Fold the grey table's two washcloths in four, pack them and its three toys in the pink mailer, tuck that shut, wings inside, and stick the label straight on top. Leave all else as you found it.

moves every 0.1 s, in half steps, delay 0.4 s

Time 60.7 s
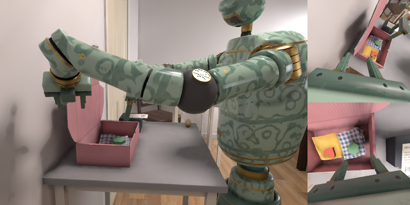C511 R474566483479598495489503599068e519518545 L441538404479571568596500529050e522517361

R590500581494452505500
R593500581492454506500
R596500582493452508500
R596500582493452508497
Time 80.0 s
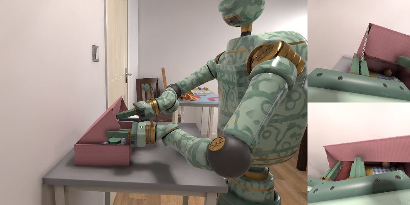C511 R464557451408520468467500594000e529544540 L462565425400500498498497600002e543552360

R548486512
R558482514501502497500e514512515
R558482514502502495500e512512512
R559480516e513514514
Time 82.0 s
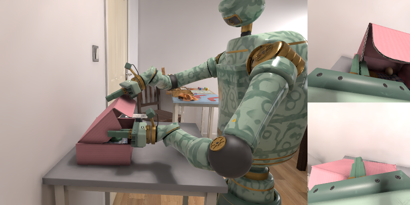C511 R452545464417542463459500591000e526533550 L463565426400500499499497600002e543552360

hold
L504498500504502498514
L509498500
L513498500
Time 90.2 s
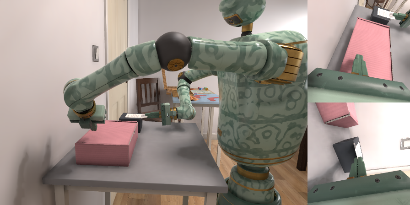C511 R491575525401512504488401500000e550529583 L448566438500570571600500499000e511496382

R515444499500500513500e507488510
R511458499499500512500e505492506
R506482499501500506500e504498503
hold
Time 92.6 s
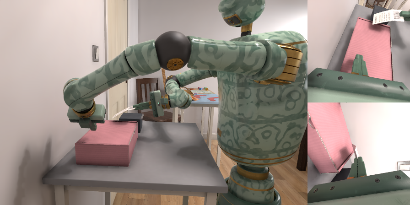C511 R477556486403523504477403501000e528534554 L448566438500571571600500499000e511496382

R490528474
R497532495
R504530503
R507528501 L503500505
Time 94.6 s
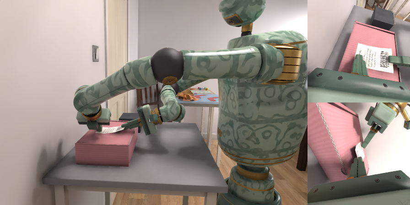C511 R470571461406534503466406501000e523538529 L449573456500570571600500499000e509505391

R504492500
R516492501 L502508499
R529494499
R539496499
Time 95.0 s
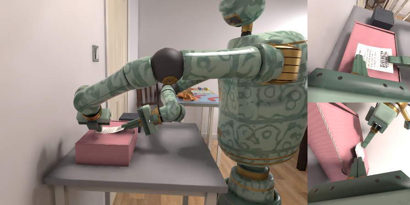C511 R470571461406534504466406501000e523538529 L449573456500570571600500499000e509505390

R540494500499500498488
R515482508500502487500e500498509
R484472517499502476500
R441480520499500470500
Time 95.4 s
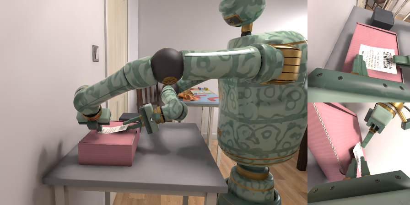C511 R474570460406534503466406501012e525541530 L449573456500570571600500499000e509505391

R407498519499498470500
R390508516499500470500
R391514513499500471500
R416524510498498479500e487468482
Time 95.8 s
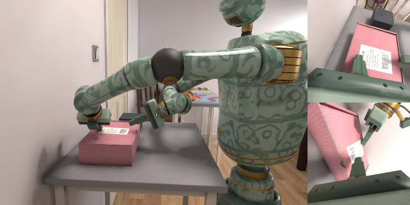C511 R474566463411546504454411502000e523537533 L449573456500570571600500499000e509505391

R445532507498498487500e493486486
R473530504
R492524502
R500514500
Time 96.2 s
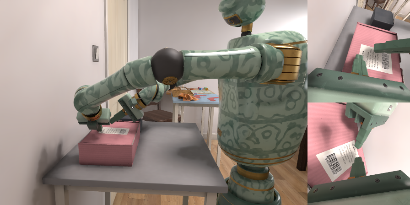C511 R454567466422563504437422503000e519529532 L449573456500570571600500499000e509505391

hold
hold
R521508498
R544504499
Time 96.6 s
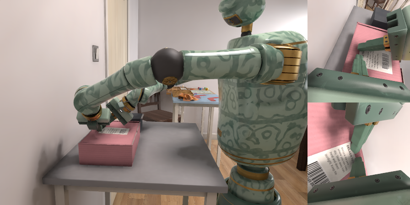C511 R446573467425566503434425503000e519528529 L449573456500570571600500499000e509505391

R555506498
R555506498
R555506498
R556506497e507510510
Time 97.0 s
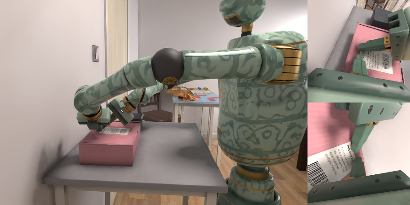C511 R449573467425566503434425503000e519529531 L449573456500570572600500499000e509505390

R556506497e506510508
R551502495e506512504
R522488485e499500489
R485474474
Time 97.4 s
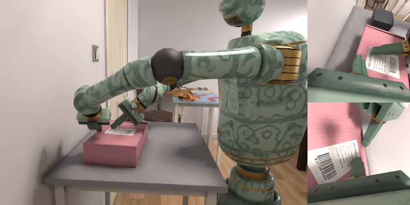C511 R461573466425566503434425503000e521532534 L449573456500570572600500499000e509505391

R453482463
R440498458
R453514472
R480524490
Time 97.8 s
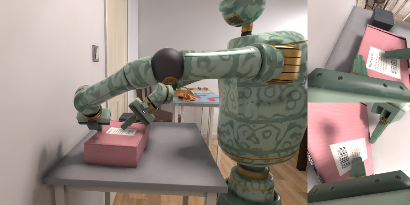C511 R468571464425567503433425503000e521531532 L449573456500570571600500499000e509505391

R516518497
R543506497
R556504497
R555504498e504514509
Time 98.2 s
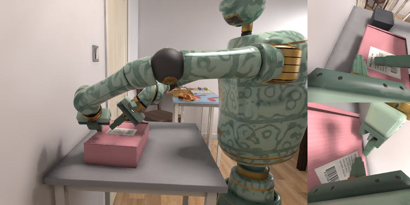C511 R458571457426567503433426503000e519530524 L449573456500570572600500499000e509505391

R533504499e502506504
hold
hold
hold
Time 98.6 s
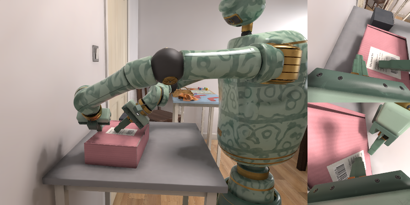C511 R467573456425566503434425503000e521534526 L449573456500570572600500499000e509505391

R503476501 L501482497
R503450505499500498515 L505454491497500499516
R503438530 L516436468
R509438556500500500528 L530438439500500500526e521450421
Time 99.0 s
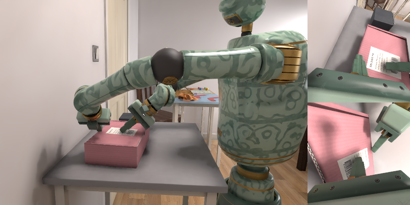C511 R469573456425566503434425503000e521534526 L449573456500570572600500499000e509505391

R512442579 L538442415e534456401
R510448593500502500523 L541448402500502500522e544458403
R512450601 L546450398e551470404
R512452597 L545454405
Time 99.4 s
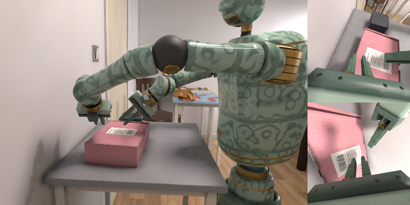C511 R470561463426567502433426503037e520530532 L452562449500571571600500500038e512495380

R508470558503500501500 L527472442
L512492479
hold
hold
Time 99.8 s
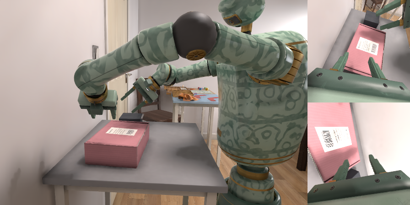C511 R473550483426567502433426503060e523524552 L461551428500570571600501500060e523488359

hold
hold
R501500502
L502498499
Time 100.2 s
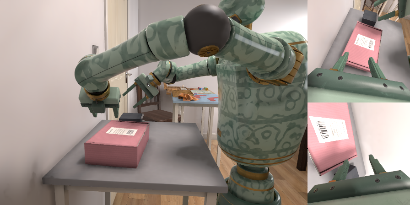C511 R473549486426567503433426503060e524524554 L462550425501570571600500499060e524487357

L502498499
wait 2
R503520479497502475484
R508540456496504451468
R509544446496504442500
R512544447494506443484
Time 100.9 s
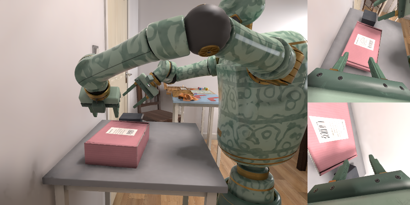C511 R473548486426567503433426503060e524523554 L462550425501571571600500499060e524487357

R515542448494506443500
R515540448494504443488
R513540454495504449500
R510540462495504458500
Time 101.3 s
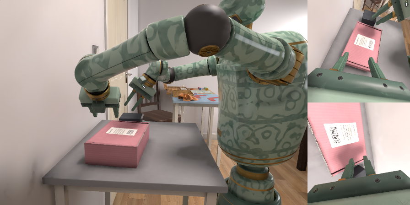C511 R474557477454589503412454507015e519521541 L462550425501571571600500499060e524487357

R507542479498502477500
R503542492
R500532500500500500500
R501518502
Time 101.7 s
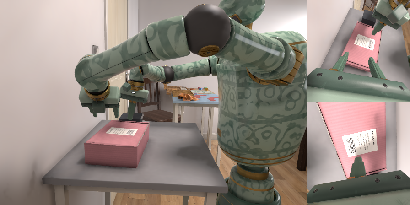C511 R477566466493600501401493512000e517521526 L462550425501571571600500499060e524487357

R500508500
hold
hold
hold
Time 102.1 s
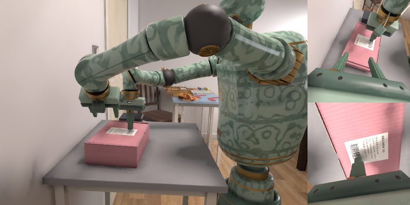C511 R478574464501600500401501513000e517524524 L462550425501571571600500499060e524487357

R500504500500500500512
R500504500500500500523
hold
R501504502500500500511
hold
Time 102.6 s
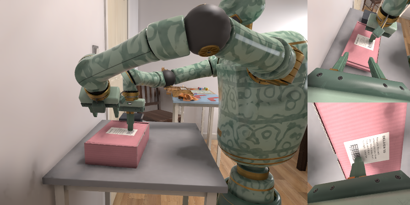C511 R478575464500600500401500512000e518525524 L462550425501571571600500499060e524487357

R498502501
R499490498
R499478489500502500466
R496478464
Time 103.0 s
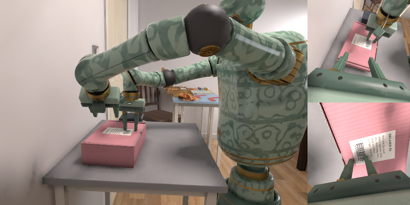C511 R478575464500600500401500512034e518525524 L463550425501570571600500499060e524487357

R494490443
R497506457
R499516485
R500518500
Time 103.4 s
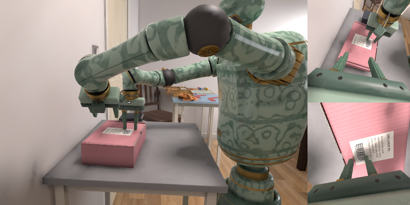C511 R477573463500600500401500513023e517523523 L462550425501571571600500499060e524487357

R501514502498498501512
hold
R500504500
hold
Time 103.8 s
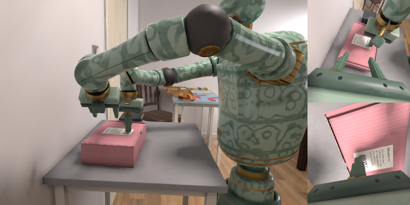C511 R476573455500600500401500513000e517522513 L462550425501570571600500499060e524487357

R500504500500502500511
hold
R501504502500500500512
hold
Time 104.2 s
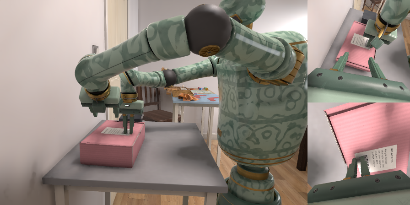C511 R477575455500600500401500512012e518524514 L463549425501570571600500499060e524487357

R499500503
R501478506
R503452514499500498507
R515436535
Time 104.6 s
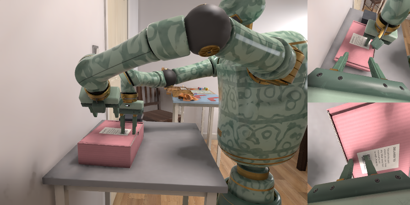C511 R477575455499600500401499513034e518524514 L463550425501570571600500499060e524487357

R527432560500500500510
R534432579
R537436584502500499509
R538436588
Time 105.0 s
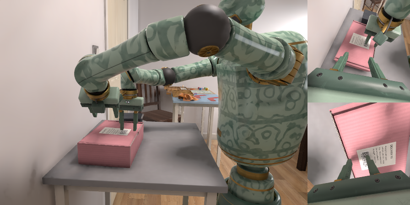C511 R477570456500600500401500513041e517521516 L462550425501570571600500499060e524487357

R536440583
R523464551
R509488518
hold
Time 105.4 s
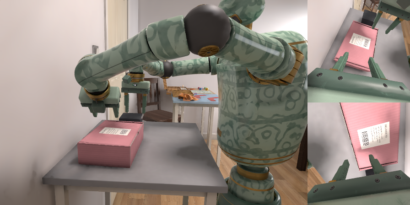C511 R484553474499600500401499513060e517510540 L462550425501570571600500499060e524487357

hold
hold
hold
hold
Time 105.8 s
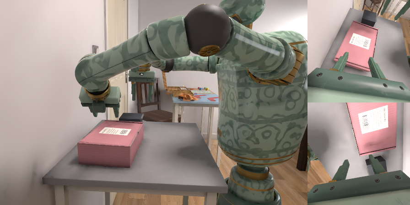C511 R488547483500600500401500513060e518506547 L462550425501570571600500499060e524487357

hold
hold
hold
hold
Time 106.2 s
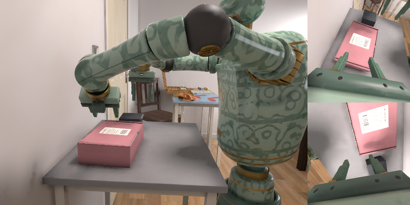C511 R488547483500600500401500513060e518506547 L462550425501571571600500499060e524487357

hold
hold
hold
hold
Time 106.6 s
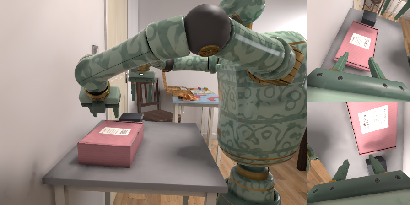C511 R488547483500600500401500513060e518506547 L462550425501571571600500499060e524487357

hold
hold
hold
hold
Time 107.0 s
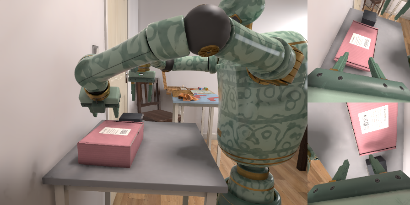C511 R488547483500600500401500513060e518506547 L462550425501570571600500499060e524487357

done
